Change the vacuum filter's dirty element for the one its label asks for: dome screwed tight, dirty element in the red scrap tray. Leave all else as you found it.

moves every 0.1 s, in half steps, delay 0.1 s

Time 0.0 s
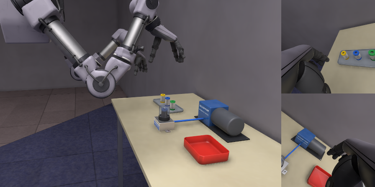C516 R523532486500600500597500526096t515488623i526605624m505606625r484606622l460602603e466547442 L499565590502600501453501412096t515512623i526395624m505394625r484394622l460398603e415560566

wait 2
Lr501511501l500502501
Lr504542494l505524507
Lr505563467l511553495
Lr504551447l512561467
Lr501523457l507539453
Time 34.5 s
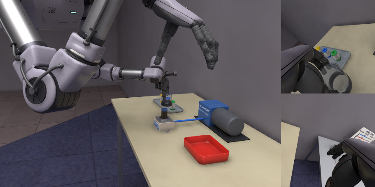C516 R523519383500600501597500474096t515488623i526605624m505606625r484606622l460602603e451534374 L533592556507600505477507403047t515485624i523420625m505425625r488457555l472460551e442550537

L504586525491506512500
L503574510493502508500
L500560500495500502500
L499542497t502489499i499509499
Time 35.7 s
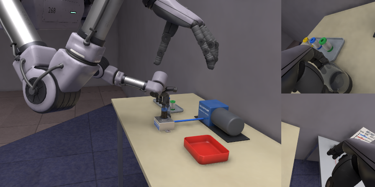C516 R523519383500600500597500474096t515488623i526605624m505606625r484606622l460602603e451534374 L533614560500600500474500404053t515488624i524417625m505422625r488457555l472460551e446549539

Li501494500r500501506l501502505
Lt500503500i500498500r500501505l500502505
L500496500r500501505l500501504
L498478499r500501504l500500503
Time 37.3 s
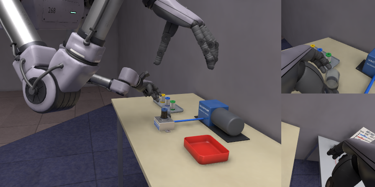C516 R523519383500600500597500474096t515488623i526605624m505606625r484606622l460602603e451534374 L521590543565575492480507402049t515484624i523421625m505420625r489460565l473462559e408544537

L478508445480508473500
L501516462487510482500
L510518478495510490500
L509512493498508495500
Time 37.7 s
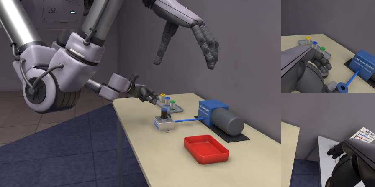C516 R523519383500600500597500474096t515488623i526605624m505606625r484606622l460602603e451534374 L518592533576562481476500403049t515485624i523421625m505421625r489460566l473462560e399541533

hold
L500502500
hold
L503504499t500498500i500502500m500501500
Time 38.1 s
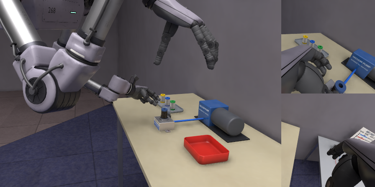C516 R523519383500600500597500474096t515488623i526605624m505606625r484606622l460602603e451534374 L519593532576561479473500404049t515485624i523421625m505421625r489460566l473462560e400541534

L512518496t500499500i500501500
L526532493t500495500i500503500m500502500l500500499
L538542491t500499500i500501500m500501500
L538542491t500496500i500504500m500504500
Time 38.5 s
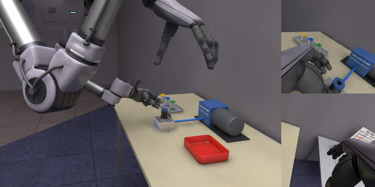C516 R523519383500600500597500474096t515488623i526605624m505606625r484606622l460602603e451534374 L522597531577561478473500404045t515483624i523423625m505423625r489460566l473462559e403543533

L531536492t500496500i500505500m500504500
L522524493i500505500m500504500l500500501
L512512496t500496500i500505500m500504500
Lt500496500i499505500m500504500
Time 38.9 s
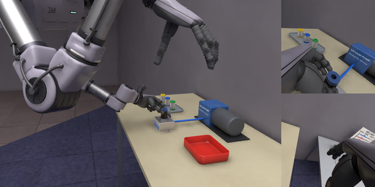C516 R523519383500600500597500474096t515488623i526605624m505606625r484606622l460602603e451534374 L528603530577561478473500404037t515479624i523428625m505427625r489460566l473462559e411547531

Lt500496500i499505500m500504500
L500500500t500496500i499505500m500504500
Lt500501500i500501500m500504500
Lt500501500m500504501
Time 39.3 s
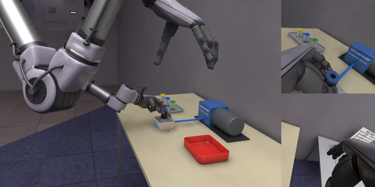C516 R523519383500600500597500474096t515488623i526605624m505606625r484606622l460602603e451534374 L528604530576561478473500404029t515476625i522433626m505432625r489460566l473462560e412547530

Lm500504501
Lm500505500
Lt501493499i500504499m500502499l500500499
L499502497t501487497i499507498m500504497r500500497l500500497
Lt501483496i499508498m500506497
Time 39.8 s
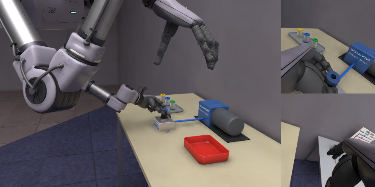C516 R523519383500600500597500474096t515488623i526605624m505606625r484606622l460602603e451534374 L528604530576561479473500404028t515477625i522433625m505435626r489460566l473462560e412547530

Li499508498m500507497r500500497
Li499509498m500508497r500500497l500500498
Ll500500498
L500488500r500500497l500500498
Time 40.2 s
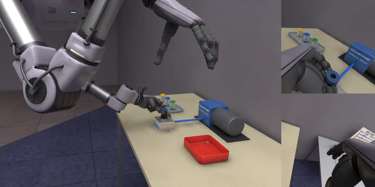C516 R523519383500600500597500474096t515488623i526605624m505606625r484606622l460602603e451534374 L528604529576561479473500404026t515475624i522434625m505435625r489460562l473462556e412547530

L500468500r500499497l500500498
L500450500499504502500t502484496l500499498
L502444501499514504500r500499497l500499498
L510448491498528506500
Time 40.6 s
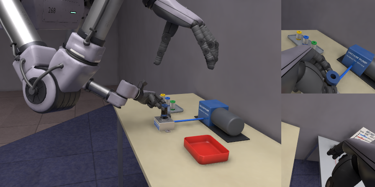C516 R523519383500600500597500474096t515488623i526605624m505606625r484606622l460602603e451534374 L528597529575561477471499404026t514475624i522434625m505435625r488459558l473462554e410546530

L522452476495544507500r500499498l500499498
L533464457492554504500
L540478444492560499500
L543494435492558493500t502483496i499509497r500499500l500499499
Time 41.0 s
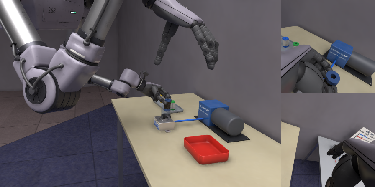C516 R523519383500600501597500474096t515488623i526605624m505606625r484606622l460602603e451534374 L533588522562562452443494418026t515475624i522434625m505435625r488458556l472461552e409545537

L546500429490556486500
L546502429491548479500
L542502434491534473500
L539506436489524472500
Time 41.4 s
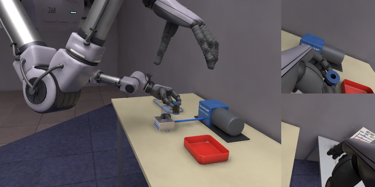C516 R523519383500600500597500474096t515488623i526605624m505606625r484606622l460602603e451534374 L541588507547552429417498444025t515475624i522435625m505435625r488457556l472460551e417547537

L535508440488512474500
L532506444490504475500
L525506450491500478500
L520506458493496485500
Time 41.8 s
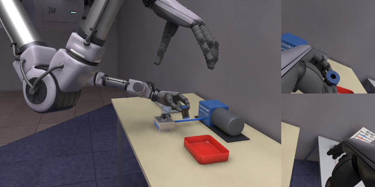C516 R523519383500600500597500474096t515488623i526605624m505606625r484606622l460602603e451534374 L548588495550537422414511450025t515475624i522435625m505435625r488457556l472460551e425550530

L514504473495494492500
L511504476496494494500
L510502478498494495500
L513502477498494495500
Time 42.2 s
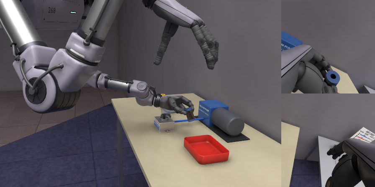C516 R523519383500600500597500474096t515488623i526605624m505606625r484606622l460602603e451534374 L551588489555531423417515446025t515475624i522435625m505435625r488457556l472460551e428552524

L511504476496494494500e514502497
L512502474496492494500e518502509
L522500459495482496500e519504467
L533502435494474498500
